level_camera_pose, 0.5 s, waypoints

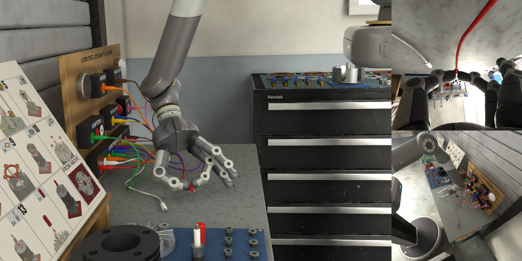R -22 371 952, 27 75 -61, 96 -12 27, 3, tips 0 -15 159, 30 97 175, 0 11 161, -30 97 175. Base. Camera 411, -1 24 97, 100 3 0
R495593488527575439596488527003t500500500i500500500m500500500r500500500 B500500500

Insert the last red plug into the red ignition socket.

R493589489526574438596483521000t500523483i500499500m500465471r500498502
